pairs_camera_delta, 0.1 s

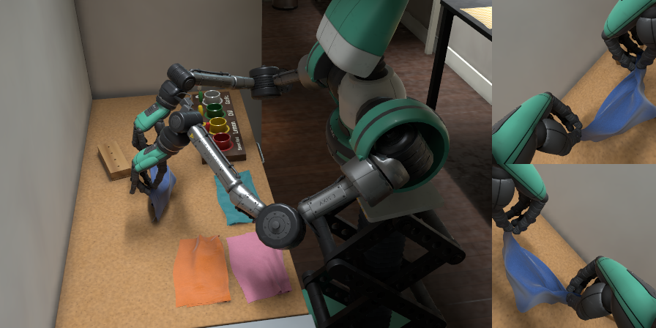R -258 -37 1556, 2 83 56, -92 23 -31, 1, tips 15 42 122, 20 56 126, 4 60 124, -13 54 122, -28 56 109. L -234 53 1419, 3 83 55, 100 3 -9, 0, tips 15 -44 122, 21 -55 126, 4 -59 123, -13 -53 121, -28 -88 110. Base. Camera 1763, -1 -83 -56

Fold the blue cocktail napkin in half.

R: position x=-16 y=+3 z=-3 grip=-1 thumb thumb_x=+1 thumb_y=+14 thumb_z=-6 index index_x=+0 index_y=-12 index_z=-4 middle middle_x=+0 middle_y=+0 middle_z=+0 ring ring_x=+0 ring_y=+0 ring_z=+0 little little_x=+0 little_y=+0 little_z=+0 | L: position x=-16 y=+2 z=-3 thumb thumb_x=+2 thumb_y=-12 thumb_z=-5 index index_x=-1 index_y=+13 index_z=-5 middle middle_x=+0 middle_y=-1 middle_z=+0 ring ring_x=+0 ring_y=+0 ring_z=+0 little little_x=+0 little_y=-1 little_z=+0 | base forward=+0 left=+0 turn_left=+0.0
